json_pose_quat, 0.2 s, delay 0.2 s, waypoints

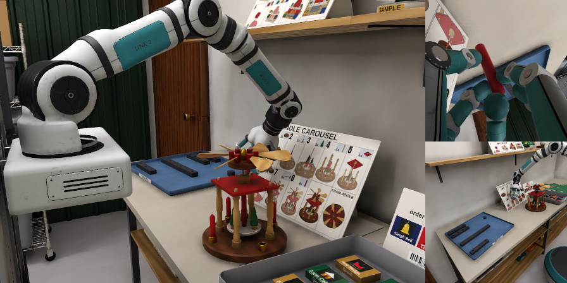R 632 316 152, -23 53 -81, -32 75 58, 43, tips 0 -39 147, 13 -4 146, 17 23 147, 13 -17 93, -13 -3 146. Base. Camera 35 -777 506, 39 90 -22, 92 -40 -2
{"arm": {"position": [0.632, 0.316, 0.152], "rotation": [0.061, 0.194, -0.932, -0.299], "gripper": 0.043, "thumb": [0.000, -0.039, 0.147], "index": [0.013, -0.004, 0.146], "middle": [0.017, 0.023, 0.147], "ring": [0.013, -0.017, 0.093], "little": [-0.013, -0.003, 0.146]}, "base": [0.000, 0.000, 0.000]}

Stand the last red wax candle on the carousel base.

{"arm": {"position": [0.631, 0.319, 0.152], "rotation": [0.062, 0.192, -0.933, -0.297], "index": [0.008, -0.003, 0.144], "middle": [0.016, 0.023, 0.147], "ring": [0.012, -0.017, 0.094], "little": [-0.007, -0.002, 0.143]}}
